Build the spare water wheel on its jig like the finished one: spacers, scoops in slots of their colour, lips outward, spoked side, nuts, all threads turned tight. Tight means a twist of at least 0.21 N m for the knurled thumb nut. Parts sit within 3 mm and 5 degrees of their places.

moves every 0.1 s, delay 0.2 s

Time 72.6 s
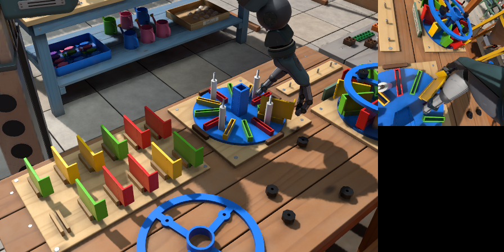C539 R554648460470595502592530475096t516490624i521602625m504601626e473544490

R483462475499503500500
R474478463499505500500i500501500
R467491455499505501500
R465497454499505501500
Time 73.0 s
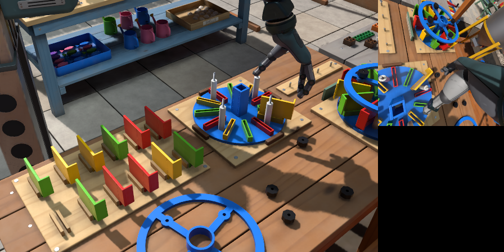C539 R547630450471596502591529471096t515489623i521602625m504604626e466529488

R463499455499505501500
R460500456498506500500
R458500458498506500500
R458500460498505501500
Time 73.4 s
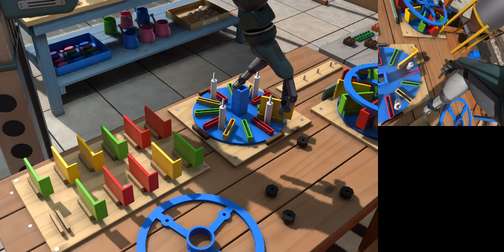C539 R532630431470595503588529463096t515489623i521604625m504604626e459525479

R456500462499505501500
R454500463499506501500
R452499465499506501500
R452500467498505501500
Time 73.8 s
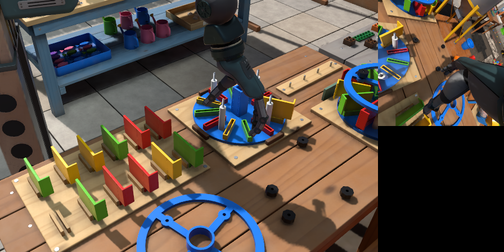C539 R516630417469595503585529456096t515489623i521604625m504604626e452522474

R450500468498505501500
R449500470499506501500
R448499473499506501500
R447500475498505501500
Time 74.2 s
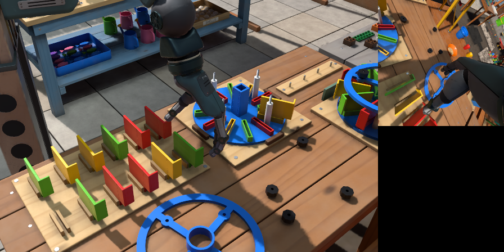C539 R496630403469595503581529449096t515489623i521604625m504604626e443518468

R445500477498505501500
R445500479499506502500
R444501482499506502500
R444503484499506502500
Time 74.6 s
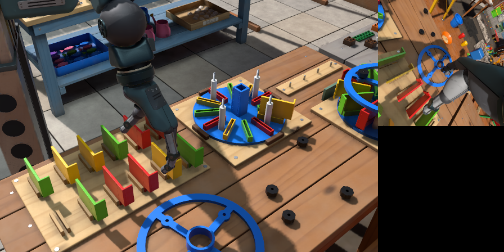C539 R473630393467594504576528441096t515489623i521604625m504604626e433514463

R450512487499505501500
R459525491499504501500
R474530494499503501500
R487528497
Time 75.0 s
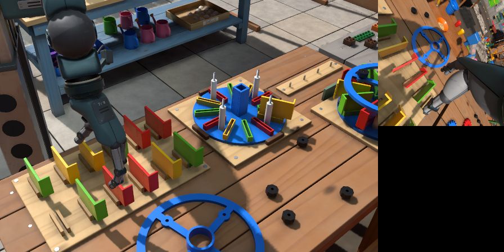C539 R450635387466594505569529434096t515489623i521604625m504604626e422514458

R495518499
R498508500
hold
hold
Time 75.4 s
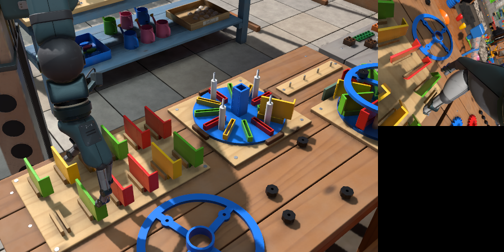C539 R447643386465594506568529433096t515489623i521604625m504604626e422519455

R500508500
R500517501
R500523501501500500500
R500523500
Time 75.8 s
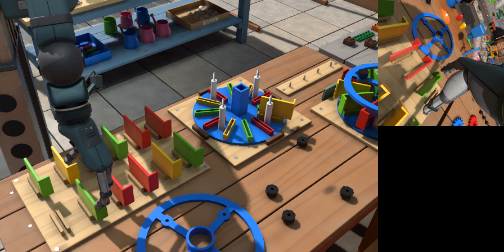C539 R447647386465594506568529433096t515489623i521604625m504604626e422521453

R500520500
R500516500
R500509500
hold
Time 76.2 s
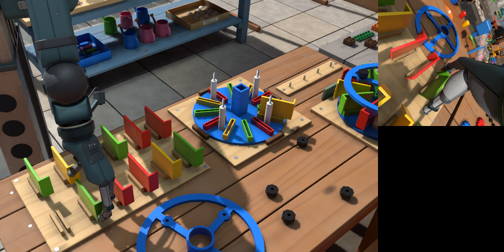C539 R447655386465594506568530433096t515489623i521604625m504604626e423527450

hold
Rt500508501i500494501m500495500
Ri500487501m500489500
Rt500507501m500489500
Rt500505501i500499501m500502500
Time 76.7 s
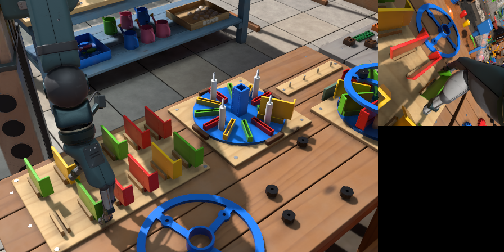C539 R447656386465594506568530433094t515493624i521601626m504602626e424528450

Rt500515503i500496502m500504500
Rt500523503i499490502m500501500
Ri499486502m500496500
Rt501520501i499484502m500495500
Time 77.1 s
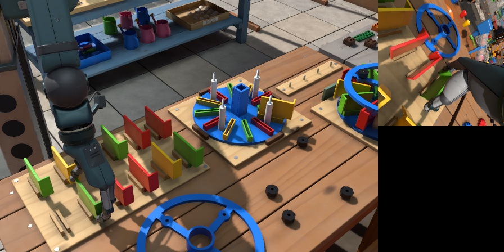C539 R447656386465594506568530433089t515495625i521600626m504599626e424528450

Rm500495500
hold
Ri500484502
R501497500
